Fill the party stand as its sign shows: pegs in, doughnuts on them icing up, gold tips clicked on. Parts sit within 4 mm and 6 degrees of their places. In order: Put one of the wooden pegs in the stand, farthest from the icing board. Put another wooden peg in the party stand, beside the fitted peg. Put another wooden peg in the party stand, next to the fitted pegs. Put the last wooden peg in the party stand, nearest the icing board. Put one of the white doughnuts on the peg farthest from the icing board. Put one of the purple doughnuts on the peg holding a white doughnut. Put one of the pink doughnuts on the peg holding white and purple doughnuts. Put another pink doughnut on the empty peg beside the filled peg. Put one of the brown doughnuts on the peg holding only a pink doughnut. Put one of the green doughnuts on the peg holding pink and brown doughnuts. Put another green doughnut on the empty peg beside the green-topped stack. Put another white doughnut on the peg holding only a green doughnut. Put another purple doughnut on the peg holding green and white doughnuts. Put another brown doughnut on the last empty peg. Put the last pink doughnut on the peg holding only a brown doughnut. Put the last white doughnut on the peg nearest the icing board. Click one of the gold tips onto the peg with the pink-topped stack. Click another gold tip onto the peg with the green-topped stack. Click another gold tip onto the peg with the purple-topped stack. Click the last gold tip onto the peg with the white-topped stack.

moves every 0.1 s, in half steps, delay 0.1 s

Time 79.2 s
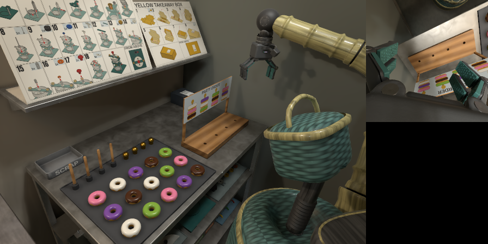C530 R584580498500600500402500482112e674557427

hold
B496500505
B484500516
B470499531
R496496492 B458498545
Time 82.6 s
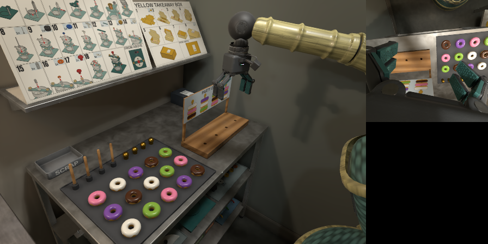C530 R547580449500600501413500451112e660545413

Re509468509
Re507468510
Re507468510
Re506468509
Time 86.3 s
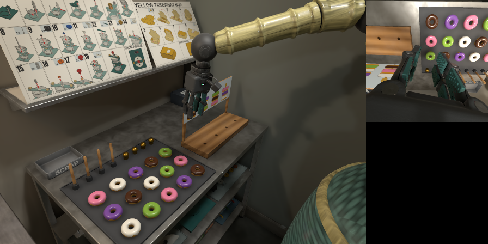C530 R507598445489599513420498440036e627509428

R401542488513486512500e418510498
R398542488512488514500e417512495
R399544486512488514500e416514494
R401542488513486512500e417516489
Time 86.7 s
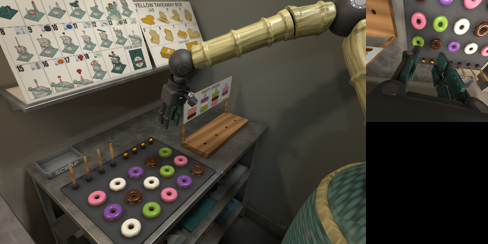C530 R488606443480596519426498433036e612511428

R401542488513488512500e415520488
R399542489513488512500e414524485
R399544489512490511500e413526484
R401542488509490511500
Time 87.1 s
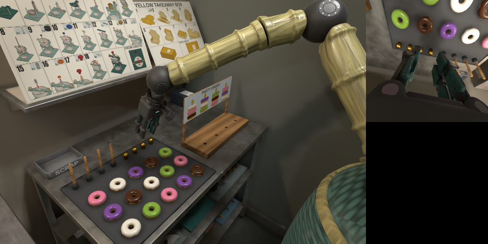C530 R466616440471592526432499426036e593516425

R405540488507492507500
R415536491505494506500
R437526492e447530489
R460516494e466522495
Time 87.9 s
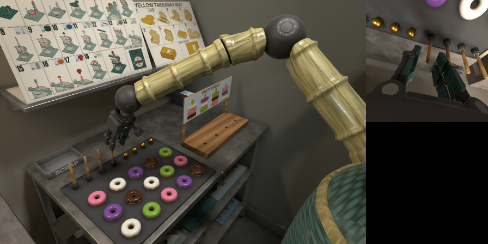C530 R440627437464589529437500422036e570526421

hold
hold
R490516503
R480534508
R475546511
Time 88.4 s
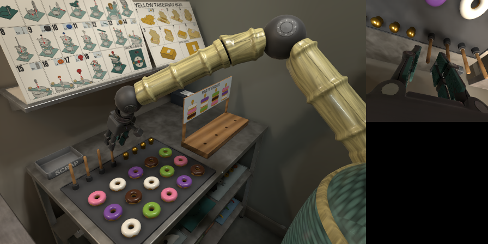C530 R438629438464588529437500422036e567529421

R478544514
R487536511e483528510
R491524509e491520509
R495514504
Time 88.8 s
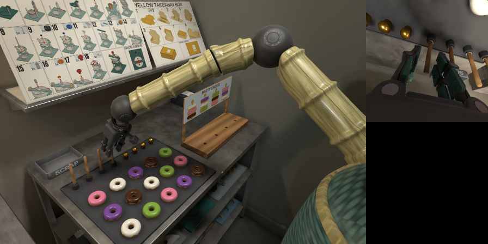C530 R434638441464589529437500422036e563535423

hold
hold
hold
R500500500500500500464
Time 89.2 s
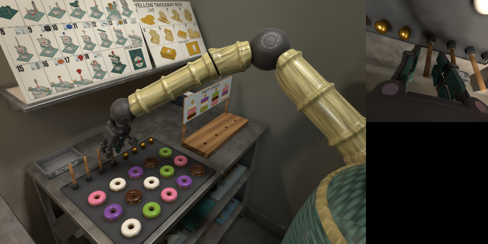C530 R434639441464588529437500422036e562535423

hold
hold
hold
R500496500
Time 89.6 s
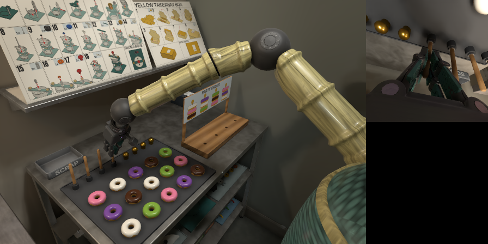C530 R434639441464588529437500422009e562535423

R500480500
R502464501
R513452502
R528448505
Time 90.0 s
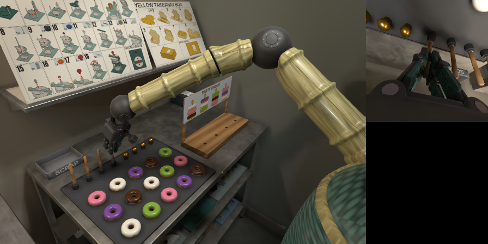C530 R434634441464588529437500422009e565532422

R560458509e561462514
R589474513e581458521
R604490516e588456519
R609498517e589460517
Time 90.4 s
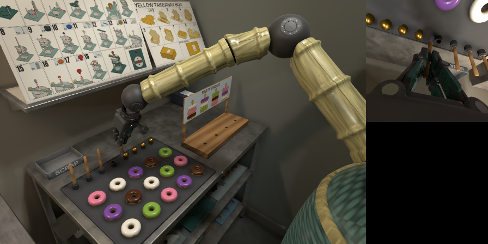C530 R446627443463588530437500422009e576525424

R607500515e587464516
R609500517e588468514
R609502517e591470511
R610502515e590474508
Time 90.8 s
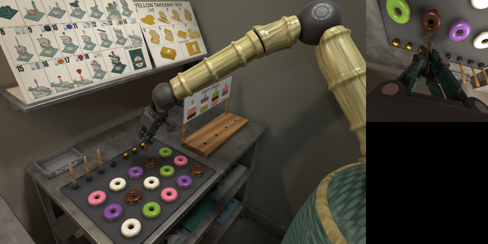C530 R470626446463588530437500422009e596516427

R607500515e593478508
R608502518e595484509
R606502524e596490510
R604502533e599496512
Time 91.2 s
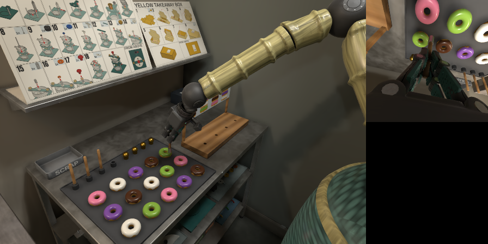C530 R497627450463588530437500422009e622510429

R598502546e599508517
R590500560e596516520
R582502571e591526524
R573500580e584532524
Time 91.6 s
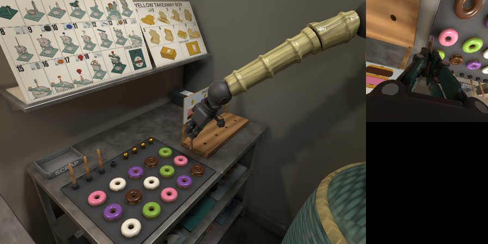C530 R516627459463588529437500422009e638512432

R568500583e578536522
R567500585e576538520
R567500585e570540519
R566500587e567540516
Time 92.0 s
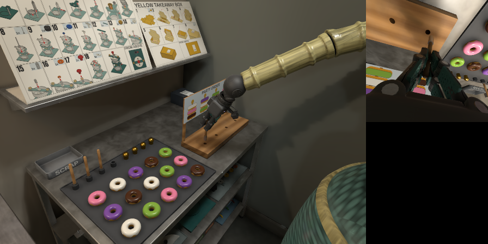C530 R532627477464588529437500422009e657520437

R566498587e564540514
R565498584e561540512
R564498586e556542511
R564500586e552542510
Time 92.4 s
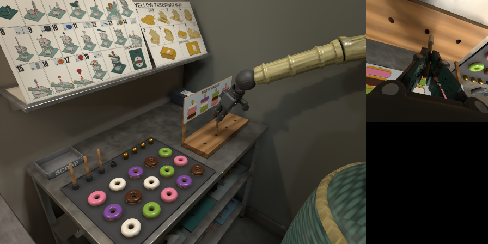C530 R547627496464589529437500422009e672530440

R566500587e549542508
R565498584e541540508
R565498584e537538507
R564500586e531538508
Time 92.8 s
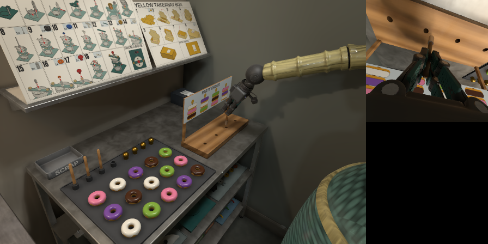C530 R562627515464589529437500422009e683540442

R560500580
R555498571
R541498552
R525498533
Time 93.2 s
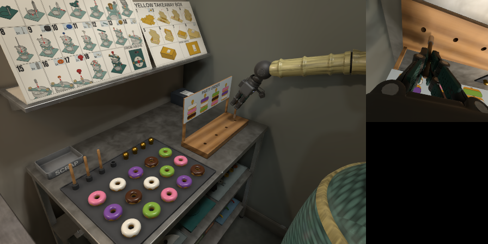C530 R576627533464589528437499422009e688548444

R511498515
hold
hold
hold
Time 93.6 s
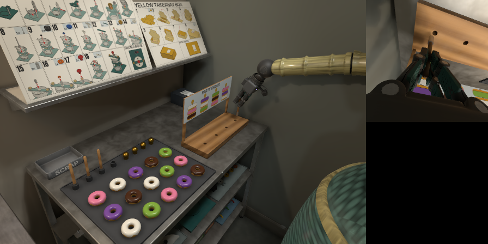C530 R580627538464589529437500422009e689549444

hold
hold
hold
R500498497
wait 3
R492516494
R486530492e496512509
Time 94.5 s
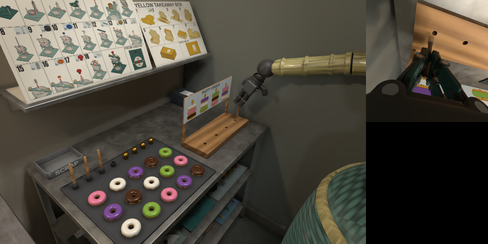C530 R580627538464589529437500422009e689549444

R489532495e499514509
R498526499e498510506
R501528498
R498536499
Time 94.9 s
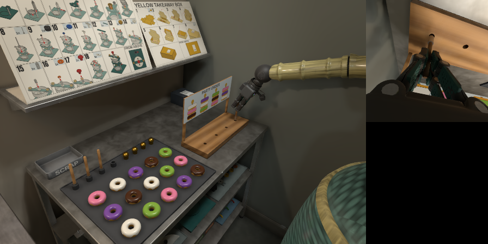C530 R578634537464589529437500422009e688551446

R498538499
R500530500
R498514499
R498510499500500500500
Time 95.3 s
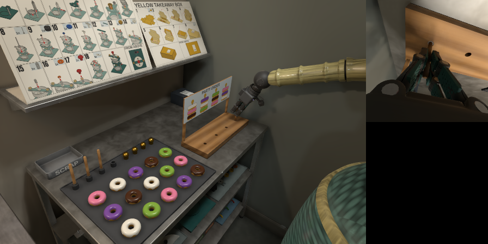C530 R578640537464589529437500422009e687553447

hold
hold
R500510500500500500527
hold
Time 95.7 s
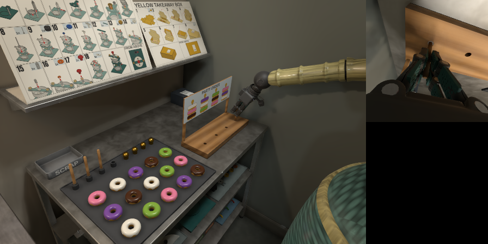C530 R578640537464588530437500422009e687553447

hold
hold
R502484494
R511466488
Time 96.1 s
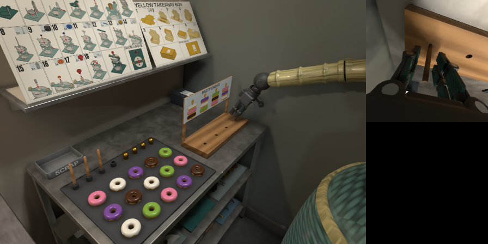C530 R578642537464588530437500422036e687553448

R518446481
R519436474e535488476
R502444460
R477460439
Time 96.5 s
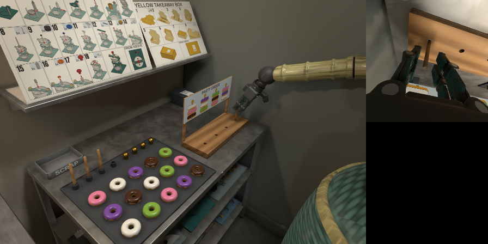C530 R582630532464588530437500422036e694549442

R452476423
R437488413e477464491
R433496412
R433500415
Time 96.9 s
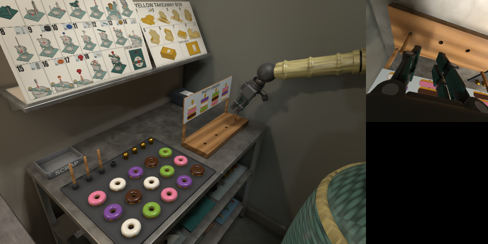C530 R572626517464588530437501422036e692542439

R431500414e458460497
R431500411497498500500
R433500412
R433500415e443456491
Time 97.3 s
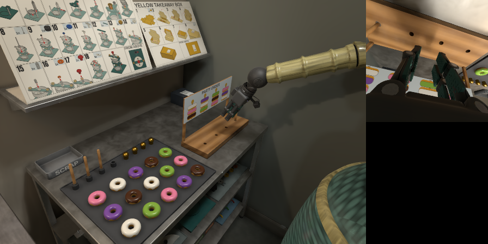C530 R556626496464588529437500422036e679530438

R433498412500500500500e438458490
R433498412e434458489
R433500412e429458489
R431500414e426460486
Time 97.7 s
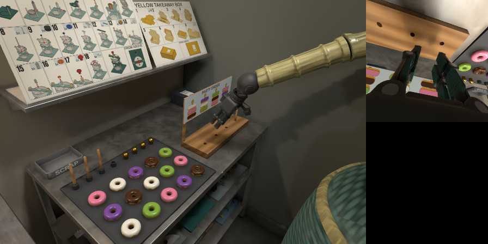C530 R542626479464588530437500422036e668522436

R431500414e424460482
R431500414e419462479
R429498417e416466479
R424498423e411472480
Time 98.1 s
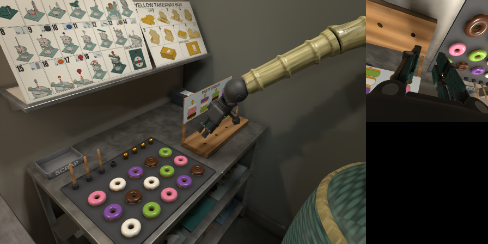C530 R527626460464588530437500422036e650513431

R415500434e405478481
R406500445e401488483
R399500455e401498488
R397500465e401504490
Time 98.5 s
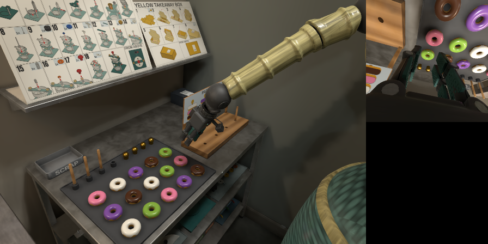C530 R508626445464588530437500422036e629508427

R396500470e403510492
R394500473e407516489
R393500475e408520488
R393500475e409522486
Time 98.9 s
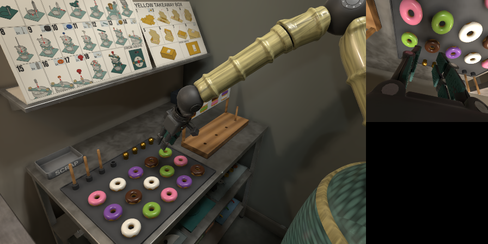C530 R485626438464589529437500422036e607510425

R395500474e412524486
R395498474e413528484
R394498476e414532483
R394500476e414536480
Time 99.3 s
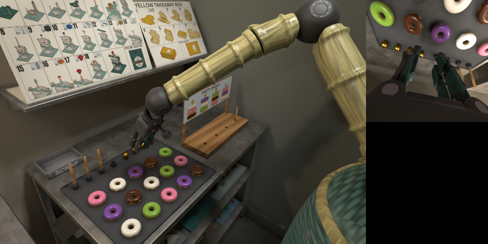C530 R458626432464589529437500422036e581518421

R397500475e419536479
R405498478e425538478
R421498483e438532480
R445500488e459524485
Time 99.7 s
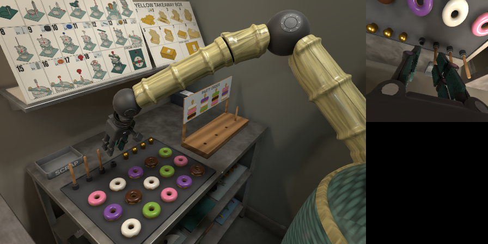C530 R438626427464589529437500422036e568524418

R469498495
hold
hold
hold
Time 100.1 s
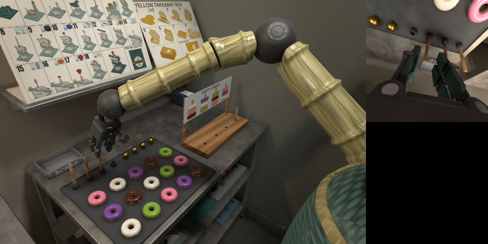C530 R430626425464588529437500422036e562528415

hold
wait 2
R500500503
hold
hold
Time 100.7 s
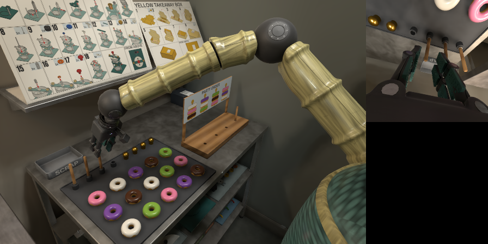C530 R430626426463588529437500422036e562528415

hold
R494518505
R486538512
R481550516
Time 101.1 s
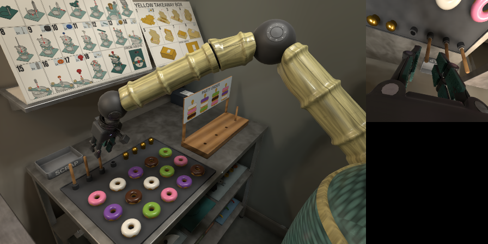C530 R430628427463588529437500422036e561529416

R481548513e474536509
R485538511e480530508
R489528509e485520504
R494514505e492510501
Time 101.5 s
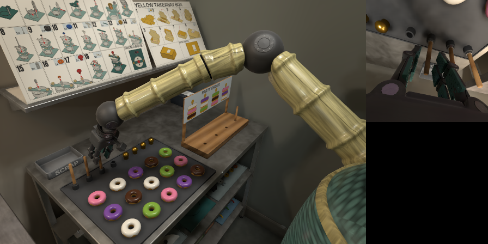C530 R425639430464588529437500422036e555537417

Re497502500
hold
hold
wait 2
R500498500500500500464
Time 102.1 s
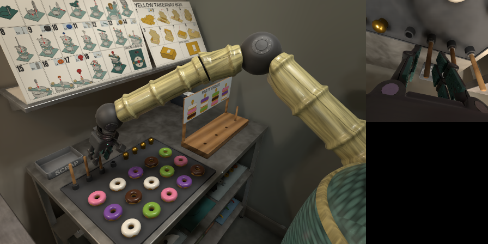C530 R425639430463588529437500422036e555537417

hold
hold
R501500498
hold
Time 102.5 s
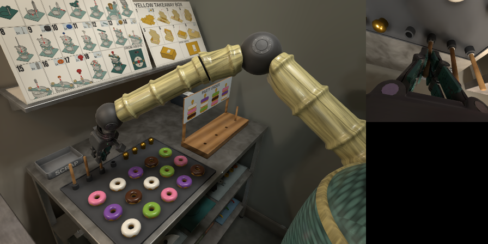C530 R425639430463588529437500422009e555537417

hold
R500490500
R500474500
R506456502
R515442503e529474504
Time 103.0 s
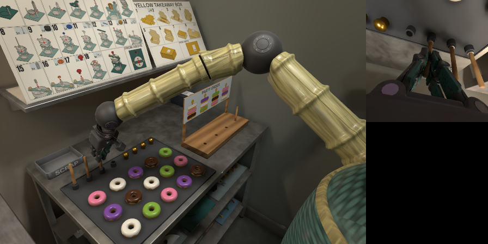C530 R425635430463588529437500422009e557535417

R540444509e546466511
R570456519e568454519
R593474525e581452524
R602488526e585458526
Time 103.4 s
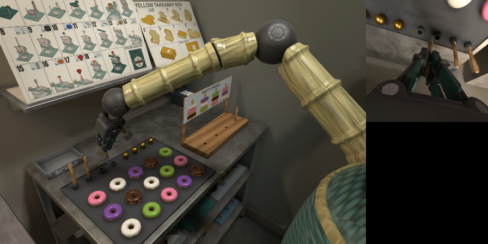C530 R434625432463588530437500422009e566528419

R605498526e587462526
R606500527e587464523
R607502525e586470520
R605502526e589474520
